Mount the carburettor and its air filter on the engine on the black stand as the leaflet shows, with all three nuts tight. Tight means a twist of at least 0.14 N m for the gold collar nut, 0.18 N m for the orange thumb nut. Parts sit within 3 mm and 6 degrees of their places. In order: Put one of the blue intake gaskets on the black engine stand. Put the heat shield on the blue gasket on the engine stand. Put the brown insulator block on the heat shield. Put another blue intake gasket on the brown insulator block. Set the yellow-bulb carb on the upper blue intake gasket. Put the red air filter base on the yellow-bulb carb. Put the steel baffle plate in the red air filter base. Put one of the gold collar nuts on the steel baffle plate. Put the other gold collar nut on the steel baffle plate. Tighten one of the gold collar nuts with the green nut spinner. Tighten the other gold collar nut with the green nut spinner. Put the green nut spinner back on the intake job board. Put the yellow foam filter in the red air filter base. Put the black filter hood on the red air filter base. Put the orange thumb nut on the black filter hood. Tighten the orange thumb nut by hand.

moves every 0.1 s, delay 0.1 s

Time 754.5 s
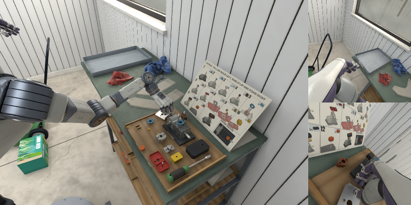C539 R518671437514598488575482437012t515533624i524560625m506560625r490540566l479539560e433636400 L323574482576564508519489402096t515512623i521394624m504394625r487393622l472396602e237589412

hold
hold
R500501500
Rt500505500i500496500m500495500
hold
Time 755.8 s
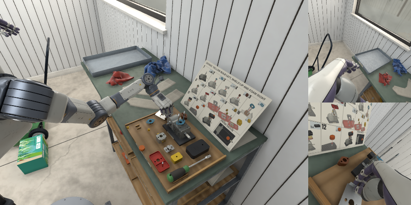C539 R518673437514598488575482437000t515541624i524553625m506553625r490540564l479539558e433636400 L323574482576564508519489402096t515512623i521394624m504394625r487393622l472396602e237589412

Rr500500497l501501497
Rr500500497
Rr500500497l500500498
Rr500500497l500500498
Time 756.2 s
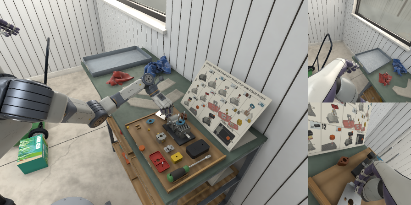C539 R518673437514598488575482437000t515541624i523553625m507552625r491540561l479540555e433636400 L323574482576564508519490402096t515512623i521394624m504394625r487393622l472396602e237589412

hold
R500499500
R500493500r499501498l500501498
R500485500
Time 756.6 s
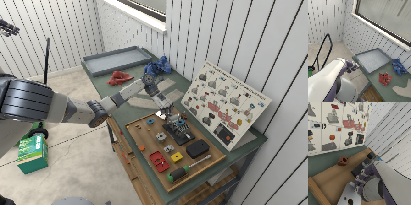C539 R518673437514598488575482437000t515541624i523553625m507552625r491540558l479540553e433636400 L323574482576564508519490402096t515512623i521394624m504394625r487393622l472396602e237589412

R500472500500502500500
R500461499500504500500t501516494r500502499l500501499
R503454494500506500500
R508453486500507501500
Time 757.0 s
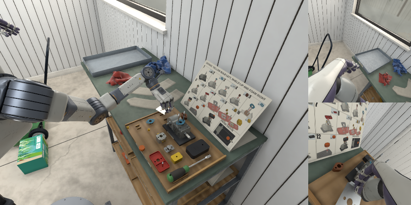C539 R518661437514598488573482434000t515541624i523553625m507552625r490542556l478541551e433634402 L323574482576564508519490402096t515512623i521394624m504394625r487393622l472396602e237589412

R515458474500508501500
R520465464500508501500
R522471459500507500500
R523471458500507500500
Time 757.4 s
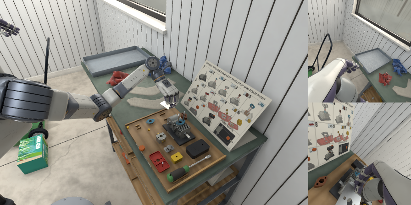C539 R523647428511599487567483428000t515541624i523553625m507552625r490542556l478541551e438631404 L323574482576564508519489402096t515512623i521394624m504394625r487393622l472396602e237589412

R523471458500508500500
R523472459500508500500
R521479461500507500500
R519488466500507501500
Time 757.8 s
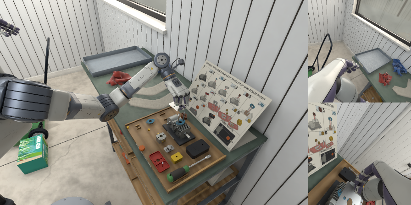C539 R533634410510599487559483421000t515541624i523553625m507552625r490542556l478541551e446629402 L323574482576564508519489402096t515512623i521394624m504394625r487393622l472396602e237589412

R512501478
R505511491499503500500
R500513499
R500508501
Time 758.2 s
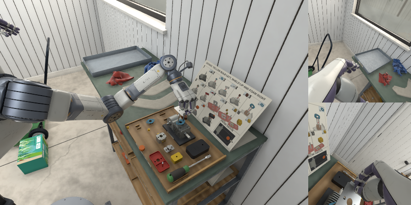C539 R537634402508599486554484418000t515541624i523553625m507552625r490542556l478541551e451629400 L323574482576564508519490402096t515512623i521394624m504394625r487393622l472396602e237589412

R500503501
R500502500
hold
hold
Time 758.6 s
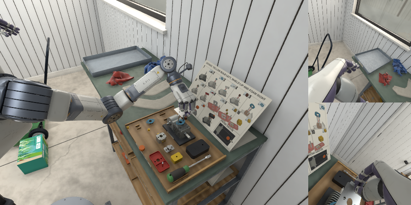C539 R537636402509599485554483418000t515541624i523553625m507552625r490542556l478541551e451630399 L323574482576564508519489402096t515512623i521394624m504394625r487393622l472396602e237589412

hold
R500501500501499501500t500516494m498493497r500501500
R500502499502498502500
R501503499503497503500
R501504499503497503500
R501505500503498503500
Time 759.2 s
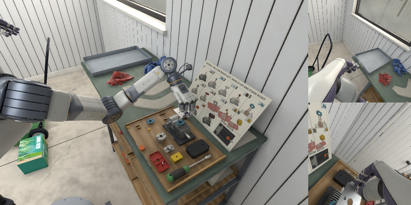C539 R537637402507599488556486418000t515541624i523553625m506552625r490543556l478541551e451630399 L323574482576564508519490402096t515512623i521394624m504394625r487393622l472396602e237589412

R500505500
R500504500501499501500
R500503499
R501502500
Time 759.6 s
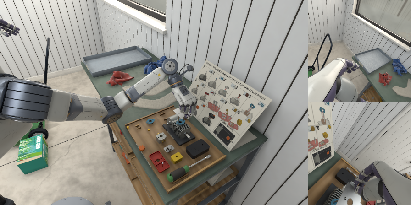C539 R537639402504599490558490419000t515541624i523553625m505552625r490543556l478541551e451630399 L323574482576564508519490402096t515512623i521394624m504394625r487393622l472396602e237589412

hold
R500500501
R499499501
R498499500
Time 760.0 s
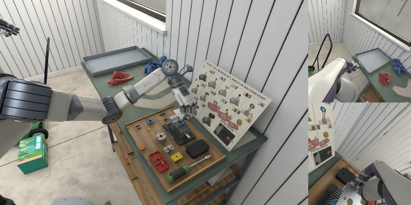C539 R537640402504599491558490419000t515541624i523553625m505552625r490543556l478541551e451630399 L323574482576564508519490402096t515512623i521394624m504394625r487393622l472396602e237589412

R499500499
hold
R501500499
hold
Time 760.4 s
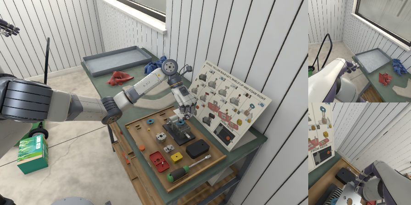C539 R537640402504599491558490419000t515541624i523553625m505552625r490543556l478541551e450630399 L323574482576564508519490402096t515512623i521394624m504394625r487393622l472396602e237589412

R500500500t500515494
R500501500
hold
R500501500
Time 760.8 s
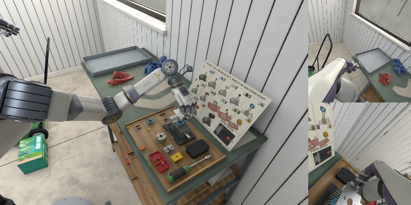C539 R537640402504599491558490419000t515541624i523553625m505552625r490543556l478541551e450630399 L323574482576564508519489402096t515512623i521394624m504394625r487393622l472396602e237589412

hold
hold
R500507500
R500513500
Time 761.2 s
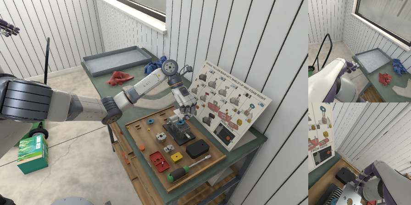C539 R537640402504599491558490419000t515541624i523553625m505552625r490543556l478541551e450630399 L323574482576564508519489402096t515512623i521394624m504394625r487393622l472396602e237589412

R500519500
R500519500
R500520500
R500519500
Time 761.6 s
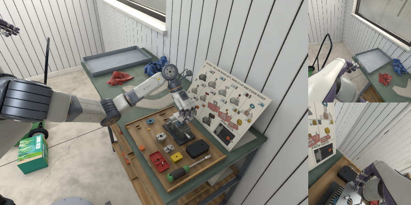C539 R537645402504599491558490419000t515541624i523553625m505552625r490543556l478541551e449632397 L323574482576564508519489402096t515512623i521394624m504394625r487393622l472396602e237589412

R499519500t499515494i500493498m500494497
R499516500t499512495i500495498m500495498
R500510500t500504498i499498499m500498499
Rt500499500i499501500m500501500
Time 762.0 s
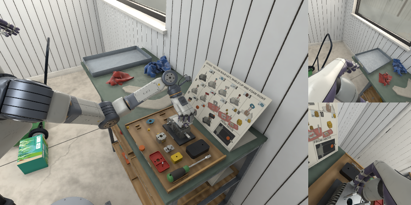C539 R537653402504599491558490419000t515541624i524553625m506552626r490543556l478541551e447635396 L323574482576564508519490402096t515512623i521394624m504394625r487393622l472396602e237589412

Rt500497500i499503500m500503500
Rt500496500i500505500m499505500
hold
Rm500504500r500499502l500499502
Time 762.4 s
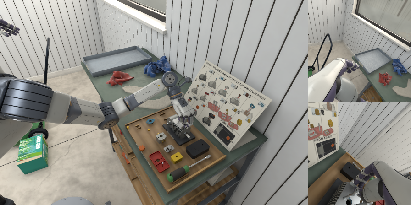C539 R537654402504599491558490419003t515538624i523556625m505555626r490543556l478541551e447635396 L323574482576564508519490402096t515512623i521394624m504394625r487393622l472396602e237589412

Rt500498500r500500504l500498505
Rm501502500r500499503l500499504
Rr500497504
Ri501500500r500497504l501500502
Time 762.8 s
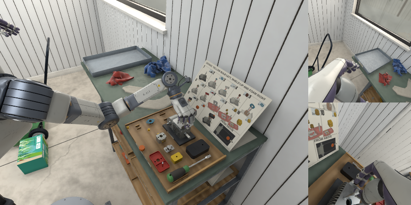C539 R537654402504599491558490419009t514535624i523559625m506559626r490542560l478540555e447635396 L323574482576564508519490402096t515512623i521394624m504394625r487393622l472396602e237589412

hold
Rr500500502l500500502
Rr500500502l500500502
R500493500
R500481500r500500502l500500502
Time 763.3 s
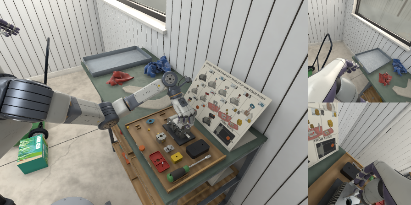C539 R537654402504599491558490419010t515535624i524559625m506559626r490539564l478540558e447635396 L323574482576564508519490402096t515512623i521394624m504394625r487393622l472396602e237589412

R500465500500499500500t500487500i500513500m500512500r500501501
R500452500500496500500t500484500i500516500m500515500
R501456510501487499500l501499500
R503473529503474499500
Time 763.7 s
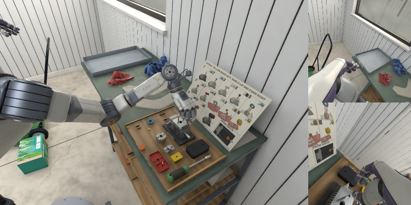C539 R537643402504599491560490421030t515525624i524569625m506569626r490540566l478540559e449632398 L323574482576564508519490402096t515512623i521394624m504394625r487393622l472396602e237589412

R505495547503465498500
R507505557504461498500
R507512558504461497500e501510488
R507516556505460498500e512515475
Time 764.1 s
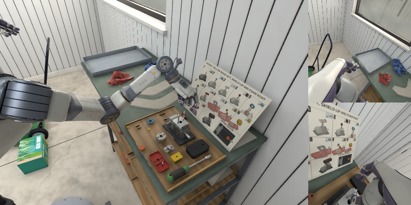C539 R539637418509600497587491451041t514519624i524575625m506574626r490540566l479539559e447631400 L323574482576564508519489402096t515512623i521394624m504394625r487393622l472396602e237589412

R506526547504459498500e513519469
R505537535505460498500
R503548522505461498500
R502555511505464498500
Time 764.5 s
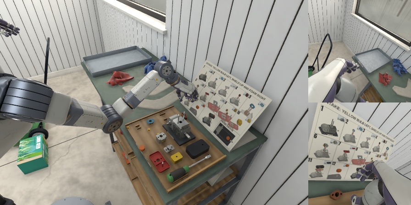C539 R541645437510599507599490502041t514519624i524575625m506574626r490540566l479539559e451637390 L323574482576564508519490402096t515512623i521394624m504394625r487393622l472396602e237589412

R501551503505471498500
R501540498504479499500
R500525498503487499500
R500515499501493500500
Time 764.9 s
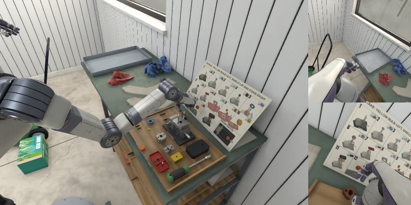C539 R542664440507598516591487540041t514519624i524575625m506574626r490540566l479539559e451644378 L323574482576564508519490402096t515512623i521394624m504394625r487393622l472396602e237589412

R500507500501497500500
hold
hold
hold
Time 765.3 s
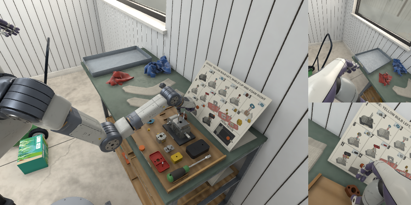C539 R542668440506598518588486546041t514519624i524575625m506574626r490540566l479539559e452645375 L323574482576564508519489402096t515512623i521394624m504394625r487393622l472396602e237589412

hold
hold
R499506500499499500500
R499512500
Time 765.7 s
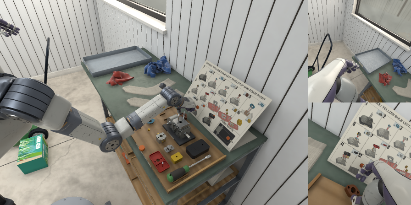C539 R542668440506598518588486546041t514519624i524575625m506574626r490540566l479539559e452645375 L323574482576564508519490402096t515512623i521394624m504394625r487393622l472396602e237589412

R500515500
R500513500
R500511500
R499510500
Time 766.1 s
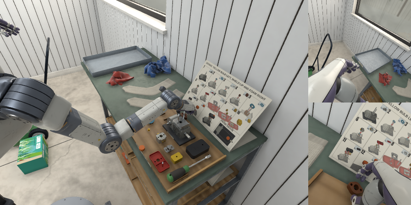C539 R542672440506598517587486547041t514519624i524575625m506574626r490540566l479539559e452646374 L323574482576564508519490402096t515512623i521394624m504394625r487393622l472396602e237589412

R500506500
hold
hold
Rt501505500i500495500m500494499
hold
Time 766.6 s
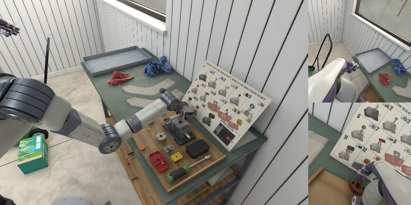C539 R541675440506598517587486547041t514519624i524575625m506574626r490540566l479539559e451646373 L323574482576564508519490402096t515512623i521394624m504394625r487393622l472396602e237589412

Rt500505500i500495500m500495500
Rt500503500i500495500m500496500
Rt500503500i500495500m500496500
Rt500500501i500495500m500495500
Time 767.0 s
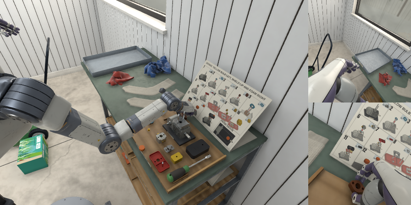C539 R541675440506598517587486547029t515524624i524569625m506568625r490540566l479539559e451646373 L323574482576564508519489402096t515512623i521394624m504394625r487393622l472396602e237589412

Rt500502500i499499500m500499500
Rt501507498i499498499m500499499r500500498l500501499
Rt501512497i499497499m500497498r500500497l500500497
Ri499495498m500496498
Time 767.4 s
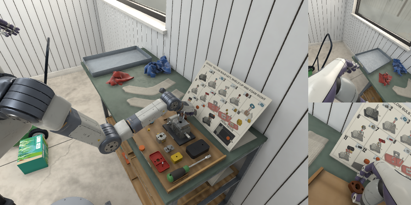C539 R542675440506598517587486547028t515524625i524567626m506566626r490540566l479539559e451646373 L323574482576564508519490402096t515512623i521394624m504394625r487393622l472396602e237589412

Rt500511498i499494498m500494498r500500497l501500497
Rr500500497
Rl501501498
Rm500495499r500500497l500500498
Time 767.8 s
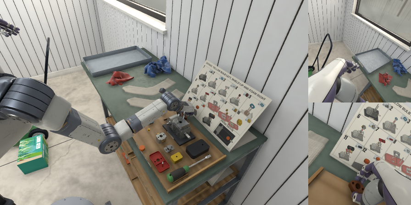C539 R541675440506598517587486547026t515525624i523566625m506566625r491540561l479539555e451646373 L323574482576564508519489402096t515512623i521394624m504394625r487393622l472396602e237589412

hold
Rr499501497l500500498
R500497500
R500490500
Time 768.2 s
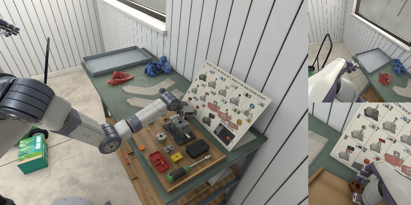C539 R541675440506598517587486547026t515525624i523566625m506566625r490541558l479540553e451646373 L323574482576564508519490402096t515512623i521394624m504394625r487393622l472396602e237589412

R500479500500504499500i500495499r500501499l500501499
R500469500500510499500
R499464501500518500500
R499461501500524501500r500501499l500501499
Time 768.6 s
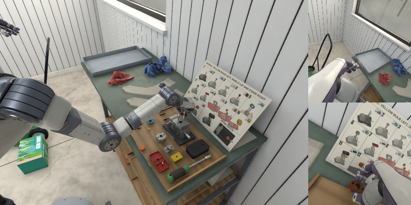C539 R542666440508598517591486539026t515526624i524566625m506566625r490541557l478541552e451645376 L323574482576564508519490402096t515512623i521394624m504394625r487393622l472396602e237589412

R499460501500528500500e499488523
R499461500500529500500e503487521
R499463497500529499500e499484527
R497467493500529500500e494481532
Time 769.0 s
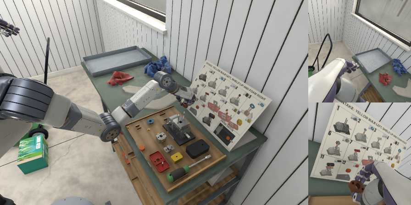C539 R541651439514598513599486504026t515526624i524566625m506566625r490542556l478541551e450641385 L323574482576564508519490402096t515512623i521394624m504394625r487393622l472396602e237589412

R495472489499529500500
R493477483499529500500
R492482477499529500500
R490487471500529501500
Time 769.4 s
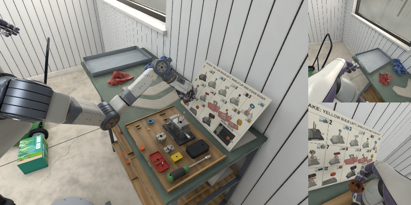C539 R539640434518598507593485466026t515526624i524566625m506566625r490542556l478541551e448635395 L323574482576564508519489402096t515512623i521394624m504394625r487393622l472396602e237589412

R489491467500529501500
R488493465500529500500
R488494465499529500500
R489494466499527501500
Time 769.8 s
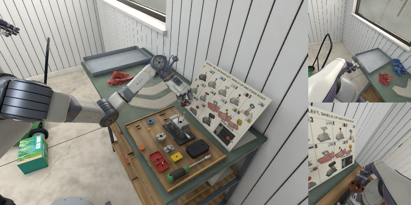C539 R535637421519598500573486433026t515526624i524566625m506566625r490542556l478541551e446633398 L323574482576564508519490402096t515512623i521394624m504394625r487393622l472396602e237589412

R491498472499522501500
R495503481499515501500
R497506490499508501500
R499505496500504500500
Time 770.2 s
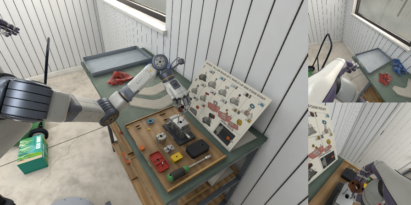C539 R532636411518598495553486416026t515526624i524566625m506566625r490542556l478541551e446632399 L323574482576564508519490402096t515512623i521394624m504394625r487393622l472396602e237589412

R499503498500502500500
hold
hold
hold
R501501500500499502500
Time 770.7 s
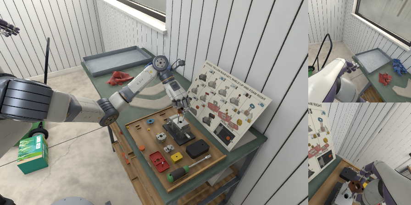C539 R532637410518598494550486415026t515526624i524566625m506566625r490542556l478541551e446632398 L323574482576564508519490402096t515512623i521394624m504394625r487393622l472396602e237589412

R501502499501499503500
R501503499502498503500
R500503499502498503500
R500503499
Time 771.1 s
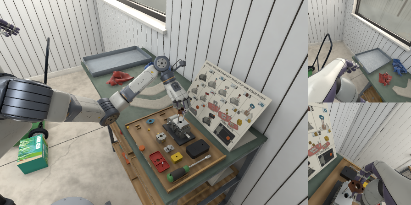C539 R532638410515599495552488415026t515526624i524566625m506566625r490542556l478541551e447632399 L323574482576564508519489402096t515512623i521394624m504394625r487393622l472396602e237589412

R500503499
R500504500
R500504500
R500503500
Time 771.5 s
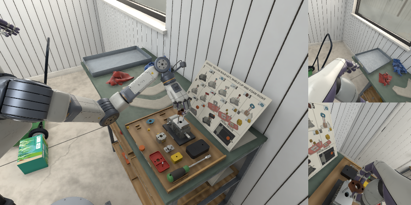C539 R532639410513599497553490416026t515526624i524566625m506566625r490542556l478541551e447632398 L323574482576564508519489402096t515512623i521394624m504394625r487393622l472396602e237589412

hold
hold
hold
R500507500
R500514500
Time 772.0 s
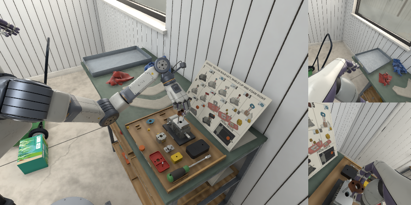C539 R532640410513599497553490416026t515526624i524566625m506566625r490542556l478541551e446633398 L323574482576564508519490402096t515512623i521394624m504394625r487393622l472396602e237589412

R500519500
R500519500
R500519500t502509498i499496499r499501500
R500519500t501507499i499497500m500496499
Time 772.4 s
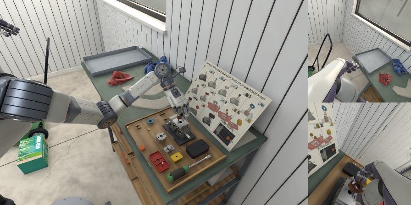C539 R532646410513599496553490416026t515525624i524566625m506566625r490542556l478541551e445635397 L323574482576564508519489402096t515512623i521394624m504394625r487393622l472396602e237589412

R500518500
R500516500t500508498
R500509500
hold
